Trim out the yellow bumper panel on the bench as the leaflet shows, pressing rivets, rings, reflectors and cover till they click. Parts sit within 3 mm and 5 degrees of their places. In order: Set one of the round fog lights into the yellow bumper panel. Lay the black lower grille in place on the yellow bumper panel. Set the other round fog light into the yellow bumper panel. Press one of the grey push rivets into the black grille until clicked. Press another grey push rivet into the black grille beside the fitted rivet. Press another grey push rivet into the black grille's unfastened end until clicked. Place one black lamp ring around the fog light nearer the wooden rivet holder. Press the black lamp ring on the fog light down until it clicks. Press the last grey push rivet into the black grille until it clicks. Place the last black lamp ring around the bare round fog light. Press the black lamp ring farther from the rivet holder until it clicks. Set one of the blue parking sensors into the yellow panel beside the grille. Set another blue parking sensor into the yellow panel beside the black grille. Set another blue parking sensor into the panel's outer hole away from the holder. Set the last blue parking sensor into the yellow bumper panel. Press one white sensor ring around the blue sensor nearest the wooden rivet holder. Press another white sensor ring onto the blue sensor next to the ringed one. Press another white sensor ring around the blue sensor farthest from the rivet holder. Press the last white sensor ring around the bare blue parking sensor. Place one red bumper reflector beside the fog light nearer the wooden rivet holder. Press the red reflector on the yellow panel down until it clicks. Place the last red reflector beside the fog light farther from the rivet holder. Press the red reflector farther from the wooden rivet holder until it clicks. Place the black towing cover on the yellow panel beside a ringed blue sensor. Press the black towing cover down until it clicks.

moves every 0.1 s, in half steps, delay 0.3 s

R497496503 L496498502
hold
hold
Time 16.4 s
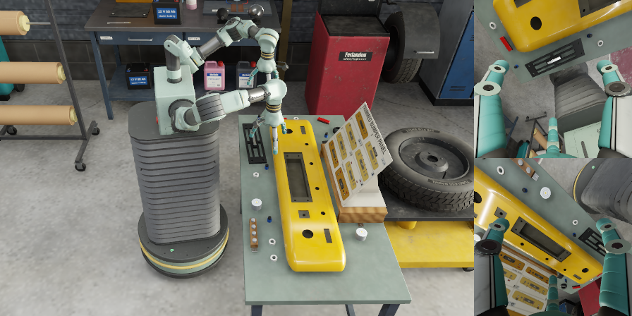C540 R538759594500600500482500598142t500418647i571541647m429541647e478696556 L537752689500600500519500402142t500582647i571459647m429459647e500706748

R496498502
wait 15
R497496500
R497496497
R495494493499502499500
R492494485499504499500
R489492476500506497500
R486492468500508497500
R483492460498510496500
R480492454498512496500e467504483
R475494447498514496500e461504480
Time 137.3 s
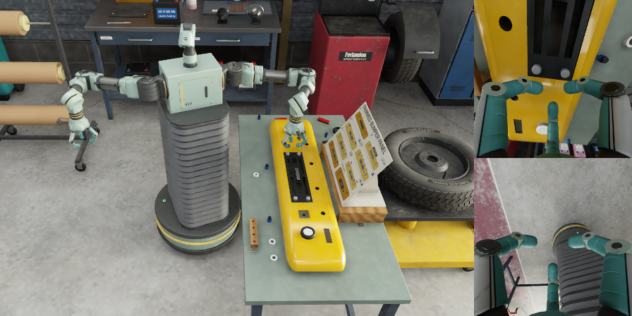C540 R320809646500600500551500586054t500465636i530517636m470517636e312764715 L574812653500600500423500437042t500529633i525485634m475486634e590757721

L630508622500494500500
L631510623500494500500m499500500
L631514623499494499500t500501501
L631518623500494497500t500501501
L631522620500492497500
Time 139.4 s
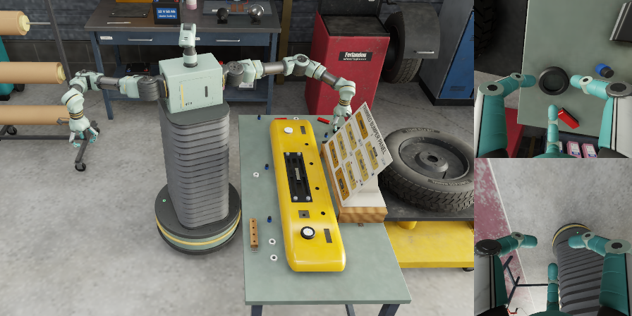C540 R320808647500600500551500586054t500465636i530517636m470517636e312764715 L646832719501600500431500428062t500539641i534481642m466481641e585756751

hold
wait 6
L497520503
L499542504499500501500
L499550504
L499542504
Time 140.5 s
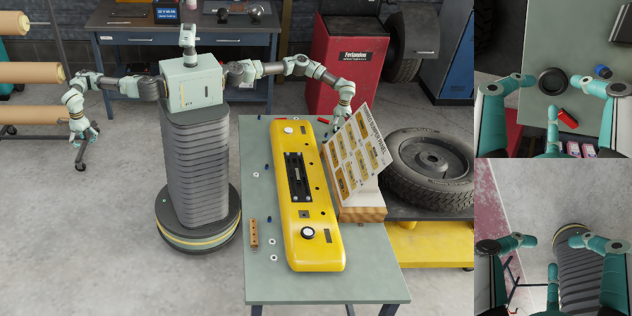C540 R320808647500600500551500586054t500465636i530517636m470517636e312764715 L646832719501600500431500428062t500539641i534481642m466481641e585756751

L499524501500500500500
hold
Li501499500
hold
hold
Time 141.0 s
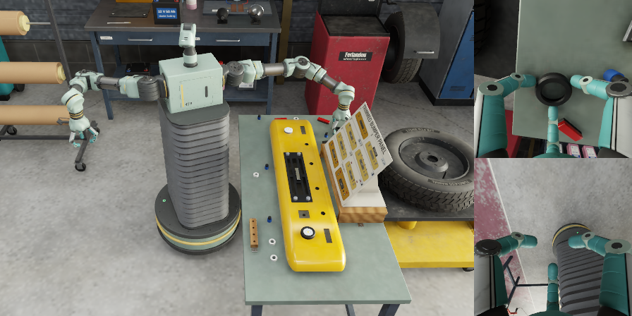C540 R320808647500600500551500586054t500465636i530517636m470517636e312764715 L646839719500600500431500428062t500539641i534481641m466481641e586758749

Lt500499498i496502495m504502495
Lt500495494i495503494m504503494
Lm504503494
Li500500499m500500499
Lt500498502i496502500m504502500
Lt500496503i492505499m508505499
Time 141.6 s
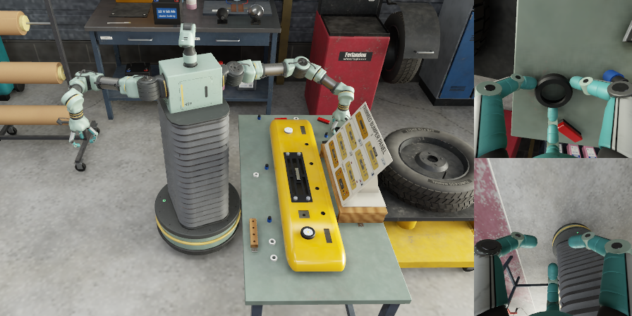C540 R320808647500600500551500586054t500465636i530517636m470517636e312764715 L646840719500600500431500428056t500537638i531482637m469482636e586758748

Lt500493502i488507497m512507497
Lt500493500i489507496
Lm510505497
Lt500493498
hold
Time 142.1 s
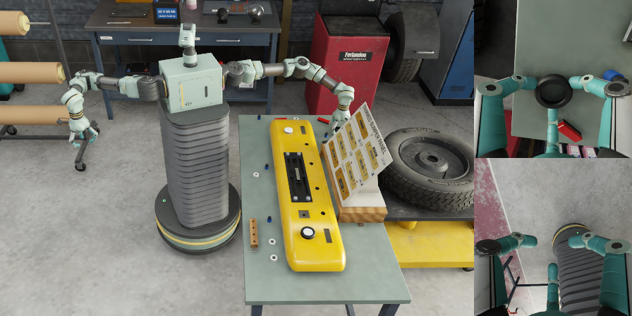C540 R320808647500600500551500586054t500465636i530517636m470517636e312764715 L646840719500600499431500428053t500536639i530483637m471483636e586758748

hold
L499496501
L499490501
L499474501
L494454500
L481428497
L461410489
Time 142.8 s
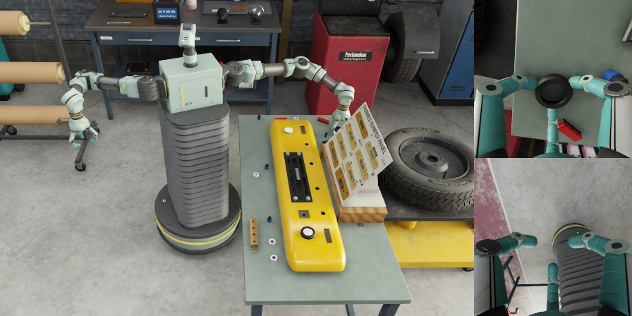C540 R320808647500600500551500586054t500465636i530517636m470517636e312764715 L646839719500600500431500428053t500536640i530483637m471483636e586758749

Re501500499 L431400480e475476569
L401398469e466476575
L374408463e467486578
L358424459
L348438456t500492497i489505496m509505497
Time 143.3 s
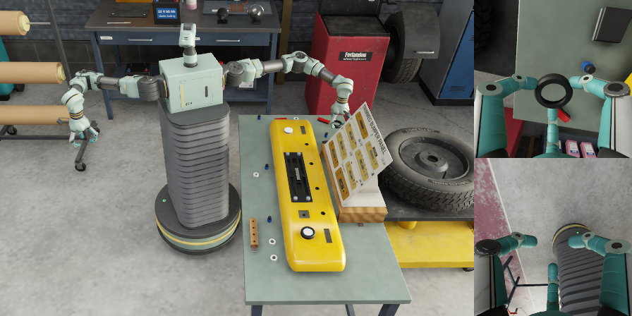C540 R320808647499600500551500586054t500465636i530517636m470517636e312764715 L640826717500600500431500428053t500536640i530483637m471483636e584754755

L342450453
L339462450
L338470452
L337478450e497504506
L339486453e505510491
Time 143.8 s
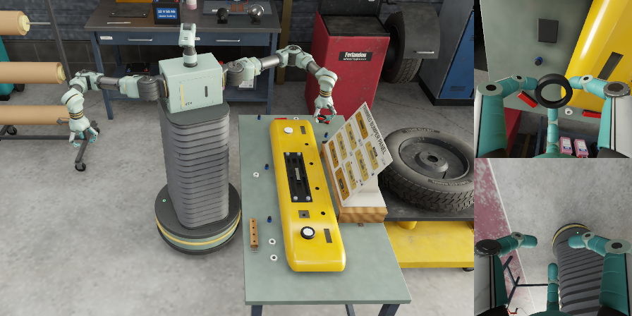C540 R320808647500600500551500586054t500465636i530517636m470517636e312764715 L614812709501600500431500428053t500536640i530483637m471483637e577751768

L354492455e512514481
L372498462
L400504470
L424506479
L453506486500500503500
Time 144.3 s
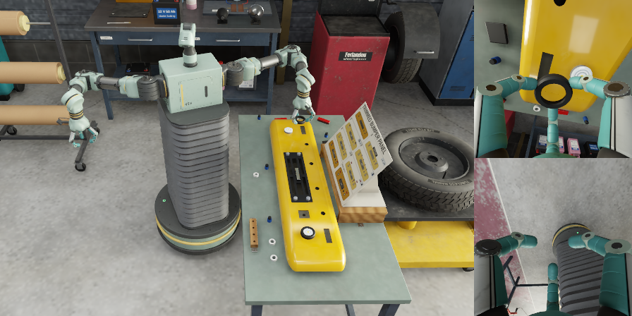C540 R320808647500600500551500586054t500465636i530517636m470517636e312764715 L584809699501600500431501428053t500536640i530483637m471483637e577751770

hold
hold
hold
hold
hold
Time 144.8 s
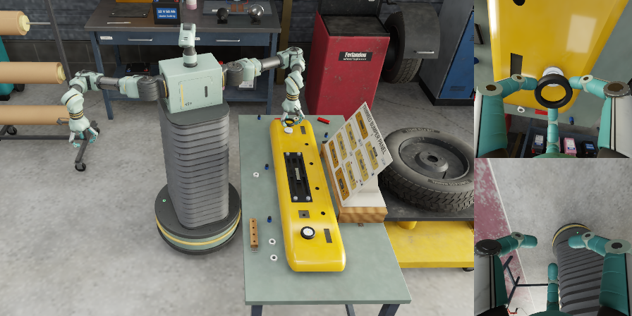C540 R320808647500600500551500586054t500465636i530517636m470517636e312764715 L572810696500600500431500428053t500536640i530483637m471483637e579752766

Lt500491497i490506497
L501498501
hold
hold
hold
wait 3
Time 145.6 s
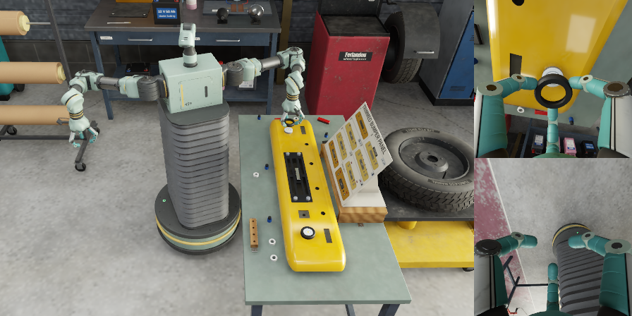C540 R320808647500600500551500586054t500465636i530517636m470517636e312764715 L572810696500600500431500428053t500535640i530483637m471483637e579752765

L500520500
L501540499
L501554499
L503552500t500491496m509504497
L501544501
L500536500
L499524501
hold
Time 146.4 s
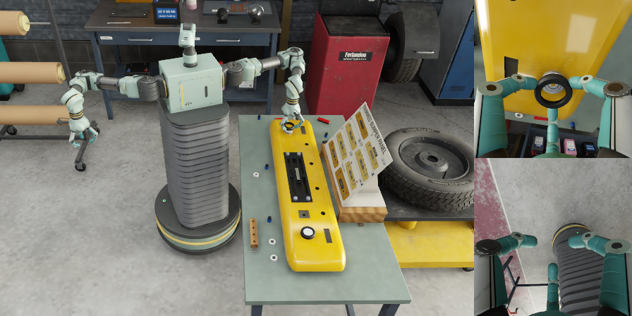C540 R320808647500600500551500586054t500465636i530517636m470517636e312764715 L573817695500600500431500428053t500535640i530483637m471483637e579753765

hold
hold
hold
Lt500496499i494503498m504503499
L500496500t500500501i499500500m501500500
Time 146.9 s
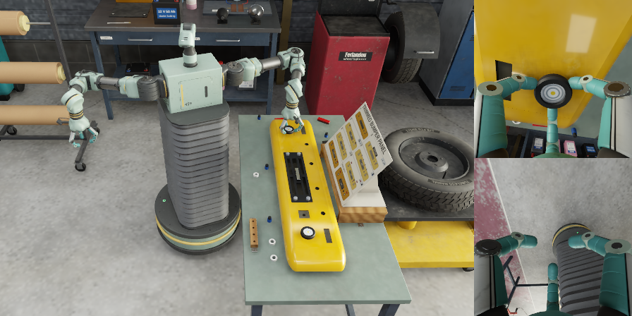C540 R320808647500600500551500586054t500465636i530517636m470517636e312764715 L572822695500600500431500428053t500535639i530483637m471482637e580753764

L500490500t500502502i501499502m499499502
L500484500t500502503i502499504m498498504
L500470500i502499504
L499462501
L499466501t500501500i501500500m499500501
Lm498500501
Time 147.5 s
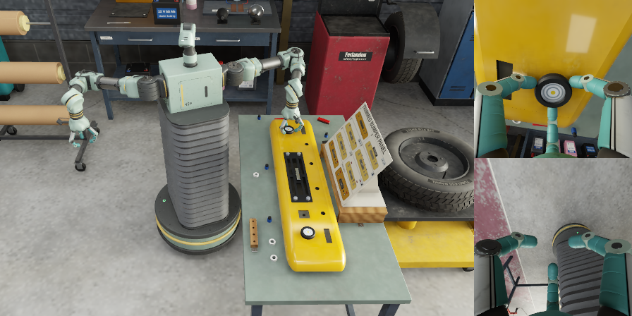C540 R320808647500600500551500586054t500465636i530517636m470517636e312764715 L573821695500600500431500428058t500537641i532481639m469481639e580753764

hold
Lt500501499i501499500
Lm499500500
hold
Lt500498498i497502495m502502495
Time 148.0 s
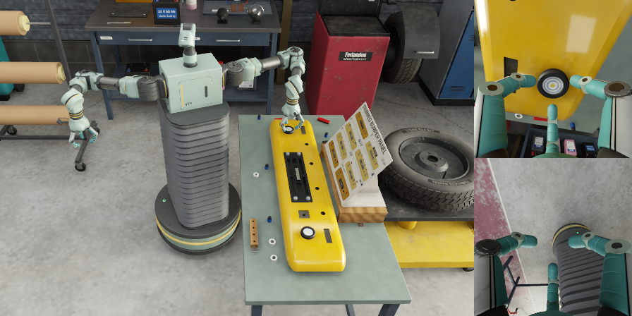C540 R320808647500600500551500586054t500465636i530517636m470517636e312764715 L572816695500600500431500428061t500539642i533481641m467480642e579752765

Lt500491494i490506492m510506491
Lt500488492i490506492
Lt500488495i492505498m508505498
Lt500505502i501500498m499499498
Lt500501499i499500499m501500499
Lt500495498i487507491m513507491
Lt500503500i498501499m502501499
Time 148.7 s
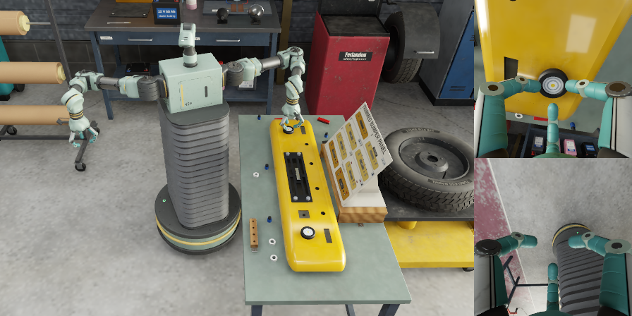C540 R320808647500600500551500586054t500465636i530517636m470517636e312764715 L572816695500600500431500428040t500528634i524486634m476486634e579752765

Lt500498497i498501499m502501499
Lt500500498i506497503m494497503
L500500500i504498502
L500512500
L500526500
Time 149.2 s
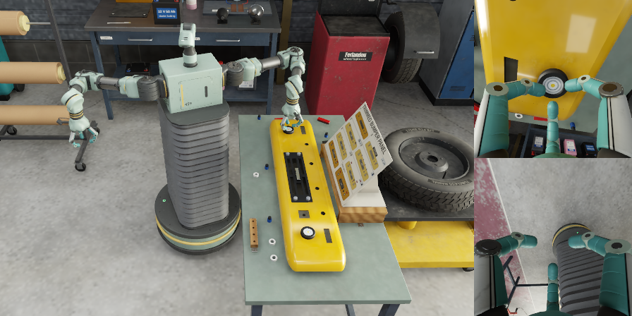C540 R320808647500600500551500586054t500465636i530517636m470517636e312764715 L572816695500600500431500428035t500530635i519489631m480488631e579752765

L500536500
L500540500
L499540501
L499540501
L500540503m500500502
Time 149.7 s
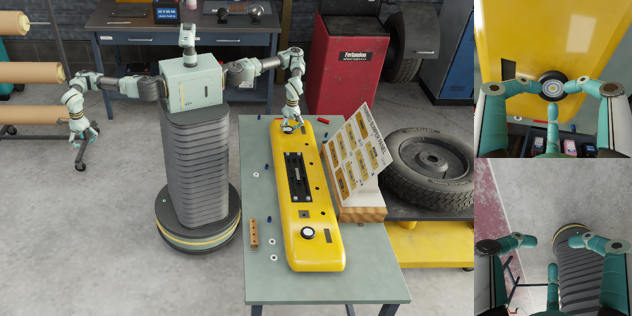C540 R320808647500600500551500586054t500465636i530517636m470517636e312764715 L573819695500600500431500428038t500527632i523487632m477487632e580752765

Li501500502m498499503
Lt500497501i496503500m503503501
Lt500493499i490507497m509506498
Lt500487497i484511493m516510494
Lt500485496i483511491m517511492
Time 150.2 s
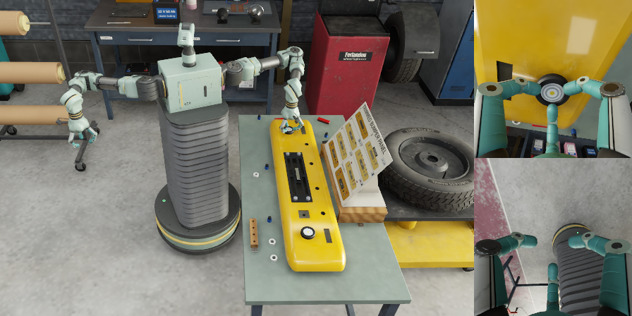C540 R319809647500600500551500586054t500465636i530517636m470517636e312764715 L572821695501600499431499428038t500526629i523485629m477486629e580752764

L505526507503500500500t500488498i487508494m513508494
L505508507t500492502i492505498m508505498e503508497
L505490507t500498505i497501503m504502502
L504472504t500504506i502498505m499499504
L509456505t500506505i505496505m496496504
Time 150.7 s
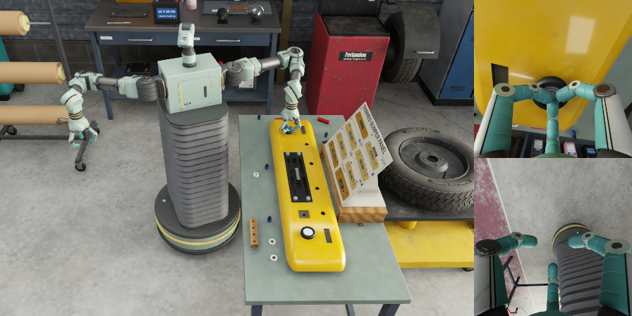C540 R319809647500600500551500586054t500465636i530517636m470517636e312764715 L572823694500600499431499428005t500513622i508496621m492495622e580753764

L536444508t500509506i511493508m490493507
L570442515t500510505i512492507m488493507
L613456525t500507503
L643474531e492496514
L663496535
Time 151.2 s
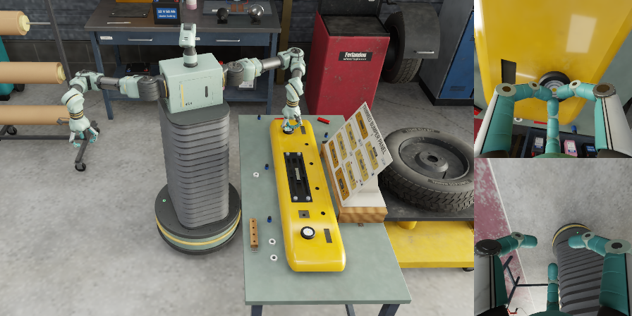C540 R320808647500600500551500586054t500465636i530517636m470517636e312764715 L574818695500600500431500428012t500516630i511494628m489494628e579753765

L670512537m499499500
L669530538
L662548537
L640564531
L610576525
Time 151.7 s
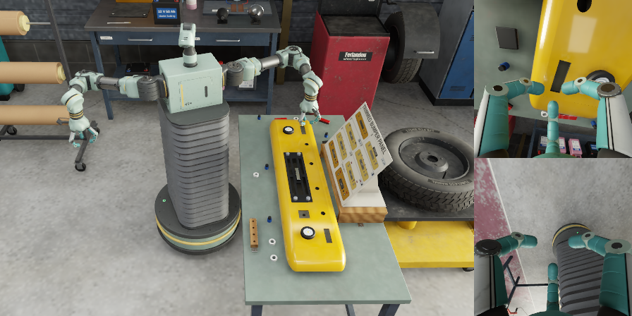C540 R320808647500600500551500586054t500465636i530517636m470517636e312764715 L599814700499600500431499428030t500523633i520488633m480489633e578752767

L574574517
L543566509
L520544505
hold
hold
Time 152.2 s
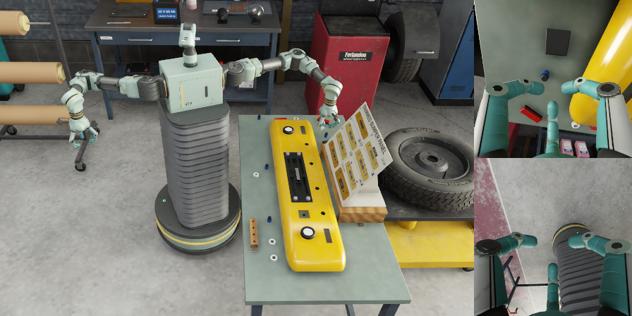C540 R320808647500600500551500586054t500465636i530517636m470517636e312764715 L624825706499600500431499428031t500523633i520488633m480488633e582753760

hold
hold
hold
hold
hold
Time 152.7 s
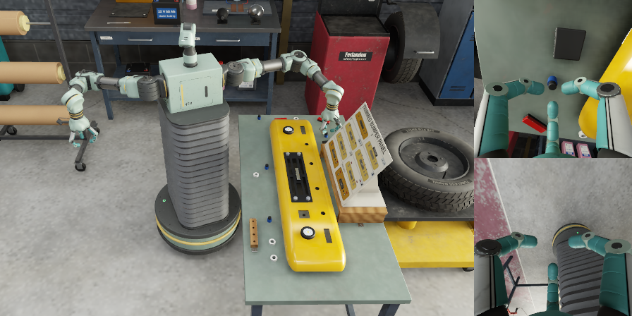C540 R320808647500600500551500586054t500465636i530517636m470517636e312764715 L627831707500600500431500428031t500523633i520488633m480488633e583754758

L500514500t500495500i496503500m505503500
L501530501
L501534501t500495500i496503500
L501528501t500496500i495503500m505503500
L499514501t500497500i495502500m505503500
Lt500497500i495502500
L497500500t500496500i495503500m505503500
Lt500496500i496503500m505503500
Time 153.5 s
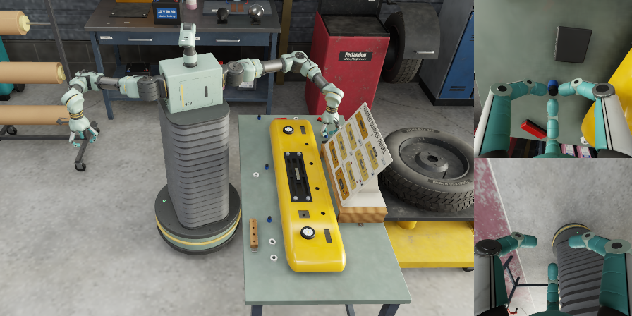C540 R320808647500600500551500586054t500465636i530517636m470517636e312764715 L627836707500600500431500428020t500518633i516491633m485491633e583754757

Lt500498498i496503497m504503497
Lt500493494i488507490m512507490
Lt500487489i481511482m518511481
Lt500485488i480511481m520511480
Lt500486490m519511482
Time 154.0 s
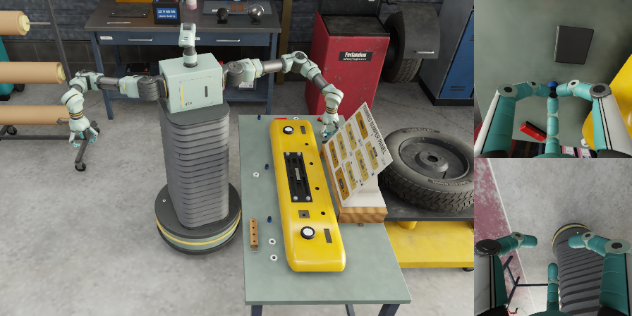C540 R320808647500600500551500586054t500465636i530517636m470517636e312764715 L627836707500600500431500428011t500514633i511493634m489494634e583755757

hold
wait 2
L499492501
L499484501
L493468502
L483452501
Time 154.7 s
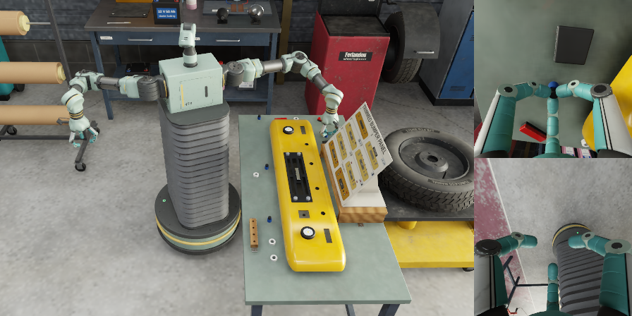C540 R320808647500600500551500586054t500465636i530517636m470517636e312764715 L627837707500600500431500428009t500514632i511494632m490494632e583755757

L461428492e487492532
L441410476e487494532
L421402444
L409402413
L404416385
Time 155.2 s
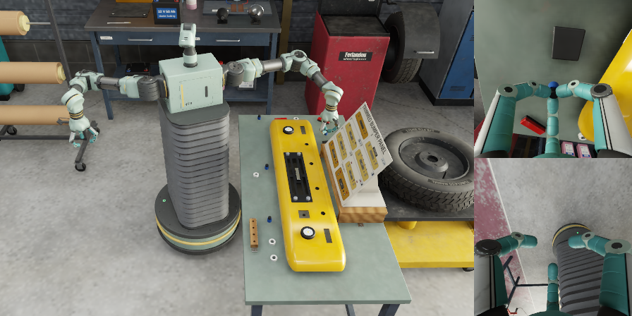C540 R320808647500600500551500586054t500465636i530517636m470517636e312764715 L625831707500600500431500428009t500514632i511494632m490494632e582753759

L406430365
L412446351
L417458342
L422470336
L429478332e527510343
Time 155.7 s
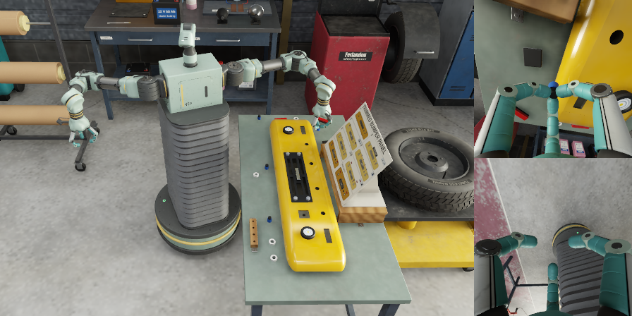C540 R320808647500600500551500586054t500465636i530517636m470517636e312764715 L610814691500600500431500428009t500514632i511494632m490494632e584753756

L437488329
L447496330
L463506339
L481514358
L502518391
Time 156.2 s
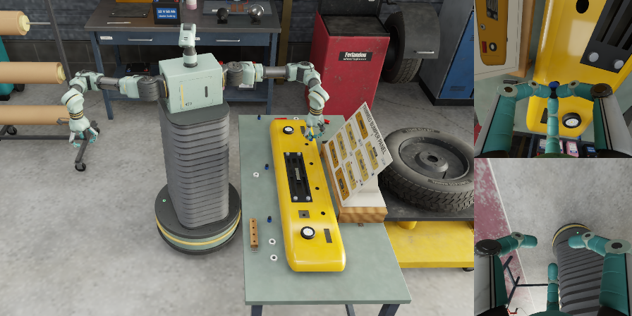C540 R320808646500600500551500586054t500465636i530517636m470517636e312764715 L596809660500600500431500428009t500514632i511494632m490494632e590756729

L517520423
L518514457
hold
hold
hold
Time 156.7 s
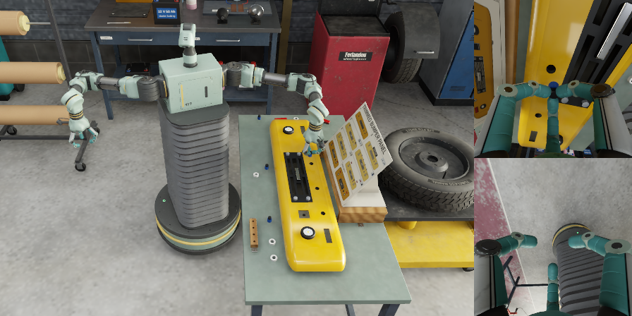C540 R320808646500600500551500586054t500465636i530517636m470517636e312764715 L592811633500600500431500428009t500514632i511494632m490494632e588758703

L501498501
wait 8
L499496504
hold
hold
hold
hold
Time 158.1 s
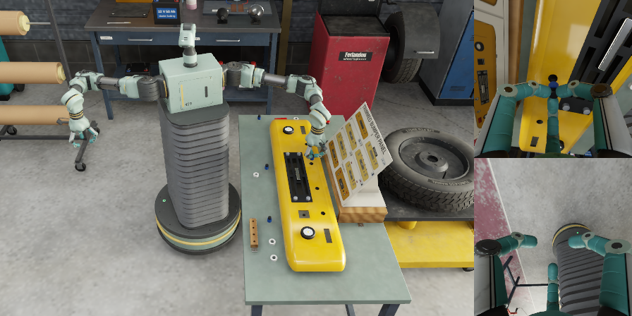C540 R320808646500600500551500586054t500465636i530517636m470517636e312764715 L594813631500600500431500428009t500514632i511494632m490494632e588758701

L501514501
L503530503
L502538504
L500536503
L500532503
L499528501
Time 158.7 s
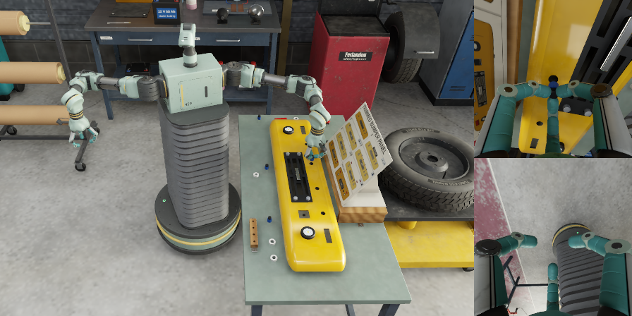C540 R320808646500600500551500586054t500465636i530517636m470517636e312764715 L594815631500600500431500428009t500514632i511494632m490494632e588759701

L499520501
hold
L500506503
hold
hold
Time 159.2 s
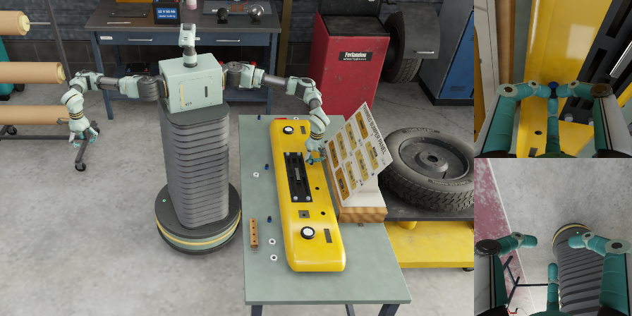C540 R320808646500600500551500586054t500465636i530517636m470517636e312764715 L594820631500600500431500428009t500514632i511494632m490494632e587762701

L500516503
L500524503
L500534503
L500538503
hold
hold
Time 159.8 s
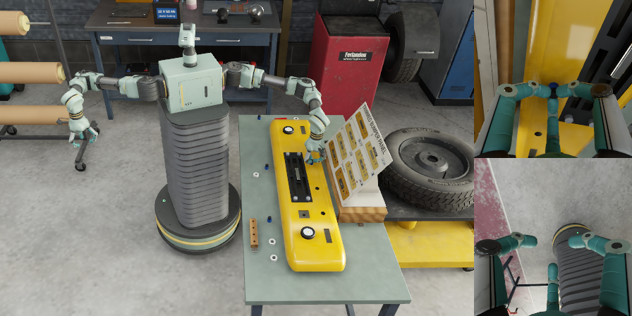C540 R320809646500600500551500586054t500465636i530517636m470517636e312764715 L594821631500600499431500428009t500514631i511494632m490494632e587762701

L502512504
L500504506
L500502506
L500500506
hold
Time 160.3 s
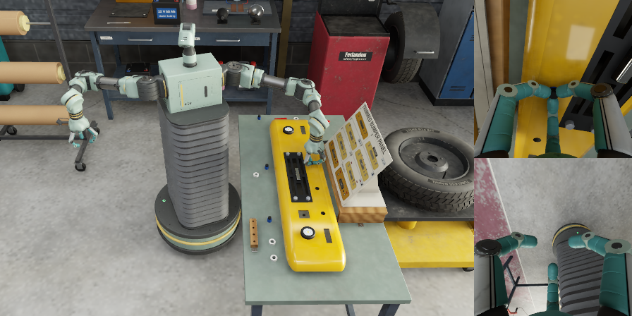C540 R319809646500600500551500586054t500465636i530517636m470517636e312764715 L594824631500600499431500428010t500514631i511494632m490494632e587764701

Lt500486491i480510482m519512482
hold
L500500503
hold
hold
L500498503t500490493i484508487m515510487
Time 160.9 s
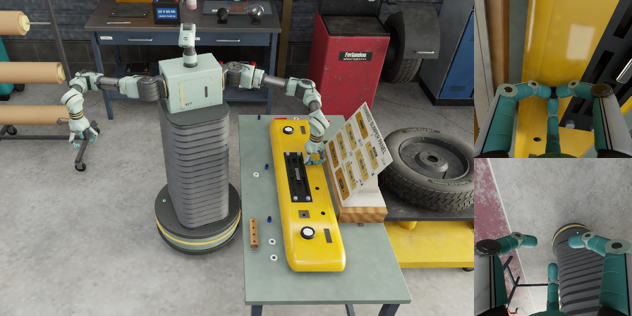C540 R320808646500600500551500586054t500465636i530517636m470517636e312764715 L594824631500600500431500428009t500514632i511494632m490494632e587764701

L499494504t500496498i494503496m506504496
L499476504t500501500i501500500m499500500
L497454506t500502500i502499500m498499500
L491420516t500503500i503498500m497498500
L482398532t500505500i505497500m494496500
L466400555t500504500
L451420574t500502500i504498500
L449454576t500501501m498499501
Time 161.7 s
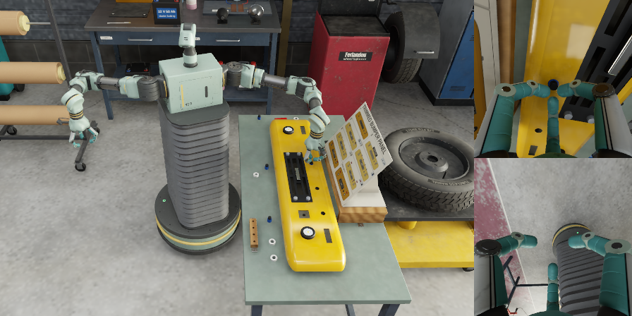C540 R320808646500600500551500586054t500465636i530517636m470517636e312764715 L594817632500600500431500428014t500517632i513493632m488493632e588761702

L458480567i501499501
L472496545
hold
hold
hold
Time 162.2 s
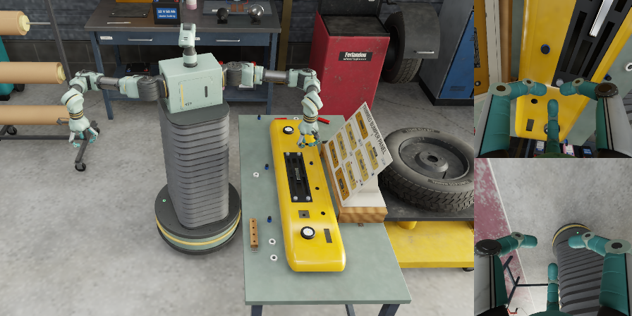C540 R320808647500600500551500586054t500465636i530517636m470517636e312764715 L586805644501600499431500428024t500520633i517490632m483490633e590755713

hold
hold
B501499502
B502498508
B504495516
B506492526
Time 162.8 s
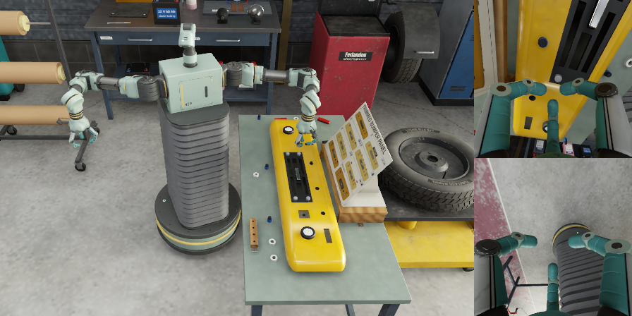C540 R320808646500600500551500586054t500465636i530517636m470517636e312764715 L585806646500600500431500428024t500520633i517490633m483490633e590755715

B508489534
B509487543
B511485551
B513483559
B516481566
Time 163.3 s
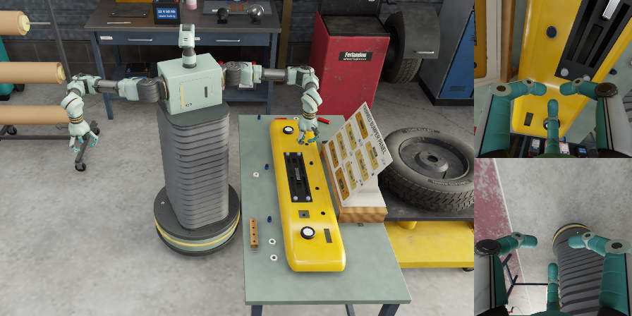C540 R323808636500600500546500589054t500465636i530517636m470517636e311764703 L587806652500600500436500424024t500520633i517490633m483490633e588755721

B517479572
B518478577
B519477581
B520476585
B521475588
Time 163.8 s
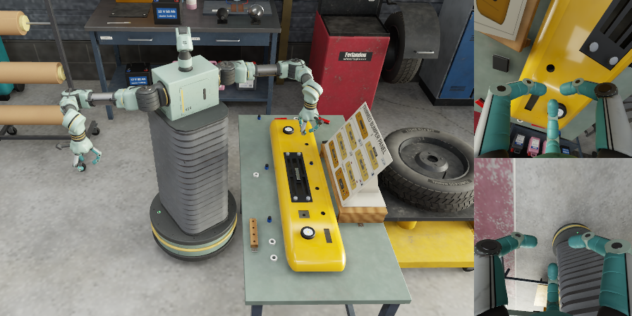C540 R336808602500600500526500596054t500465636i530517636m470517636e310764666 L591806673500600500453500412024t500520633i517490633m483490633e577755741

B521474590
B522474590
B521474590
B521475589
B520475587
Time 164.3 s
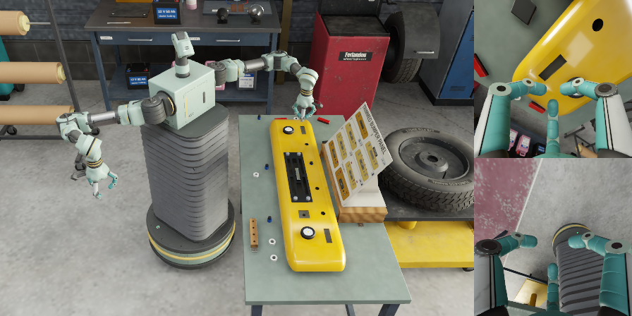C540 R365808561500600500497500600054t500465636i530517636m470517636e323764615 L589806703500600500480500402024t500520633i517490633m483490633e556755764

B520476583
B519477579
B518479574
B516480569
B514482562
